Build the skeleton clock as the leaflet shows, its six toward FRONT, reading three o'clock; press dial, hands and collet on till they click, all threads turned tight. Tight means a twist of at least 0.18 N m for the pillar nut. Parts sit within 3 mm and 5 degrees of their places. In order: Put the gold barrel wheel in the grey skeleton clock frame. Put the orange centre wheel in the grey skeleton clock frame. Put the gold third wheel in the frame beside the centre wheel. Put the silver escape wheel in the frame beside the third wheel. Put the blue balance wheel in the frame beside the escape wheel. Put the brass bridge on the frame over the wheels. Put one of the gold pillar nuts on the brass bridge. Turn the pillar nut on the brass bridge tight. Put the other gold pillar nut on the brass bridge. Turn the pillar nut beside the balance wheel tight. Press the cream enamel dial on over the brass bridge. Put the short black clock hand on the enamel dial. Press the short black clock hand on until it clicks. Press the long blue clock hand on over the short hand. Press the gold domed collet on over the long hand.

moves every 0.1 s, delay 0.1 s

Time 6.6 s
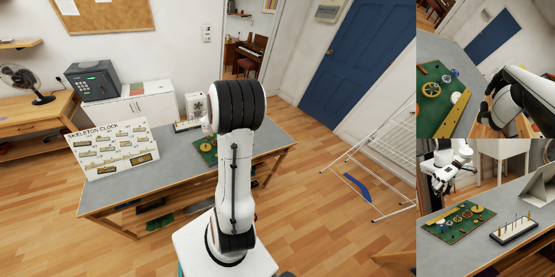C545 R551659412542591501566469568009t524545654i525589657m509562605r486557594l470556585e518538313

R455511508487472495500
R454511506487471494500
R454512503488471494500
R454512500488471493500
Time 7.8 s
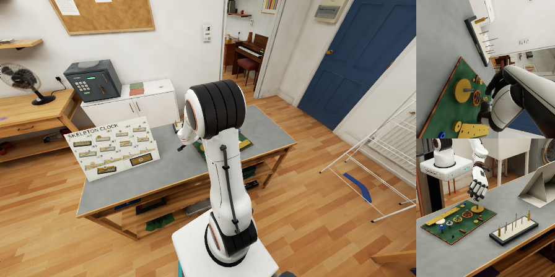C545 R509670414560578514477500597009t524545654i525589657m509562606r486557594l469556585e509538312

hold
hold
hold
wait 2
R501499499
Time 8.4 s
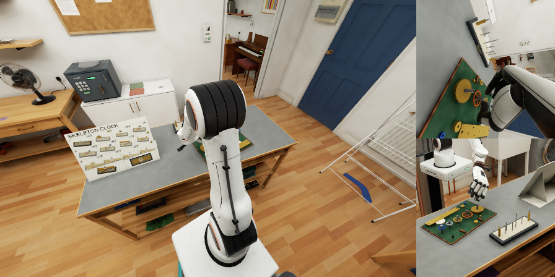C545 R509670414560579514477500597009t524545654i525589657m509562606r486557594l469556585e509538312

hold
R501499499
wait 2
R498504500
R495509502
R493514504
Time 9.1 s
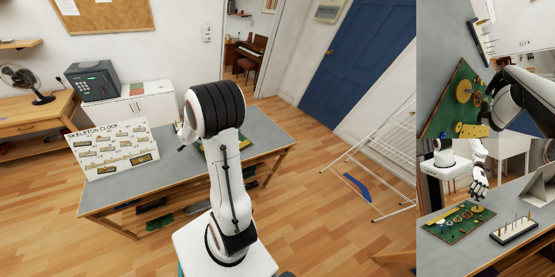C545 R508672415560579514477500597009t524545654i525589657m509562606r486557594l469556585e508539313

R492518505
R493520504
R495519503
R497515501
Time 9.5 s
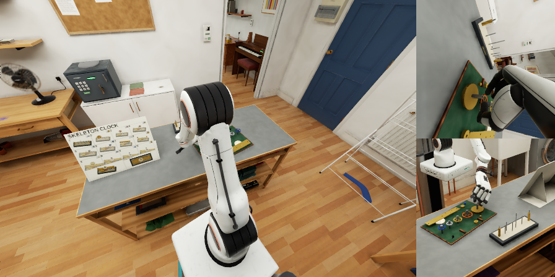C545 R505680417560579514477501597009t524545654i525589657m509562606r486557594l469556585e504544321

R499510500
R500505499
hold
hold
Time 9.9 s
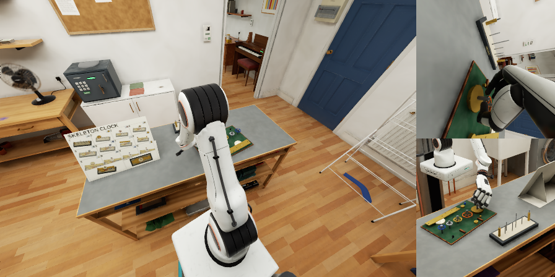C545 R504683417560579514477500597009t524545654i525589657m509562606r486557594l469556585e503545323

hold
Rt500505500i500495500
hold
Rt500505500i501495500
Ri501495500
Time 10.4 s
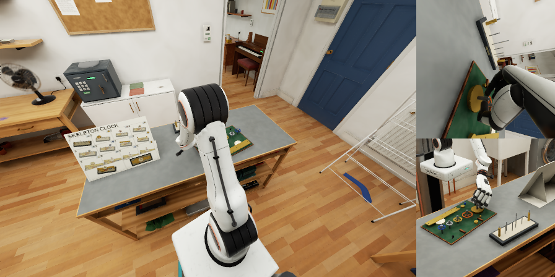C545 R504683417560579514477500597003t525549654i525585657m509562605r486557594l469556585e503545323

Rt500502500i501495500
Rt500502500i500495500
Rt500499500i500499499
Rt500500499i500498498m500500499l501500499
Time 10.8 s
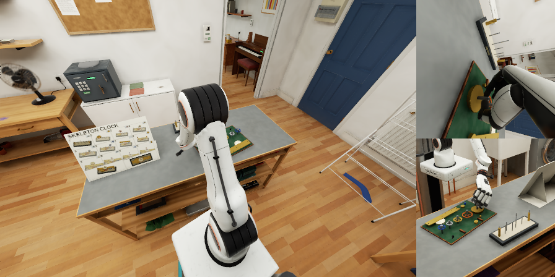C545 R504683417560579514477500597000t525551655i526581657m509562605r486557594l469556585e503545323

Rt500503498i500496497m500500496r500500496l501500497
Rt501505498i501495498m500499495l501501496
Rm500500495r500500496
Rm500500495r500500496l501501496
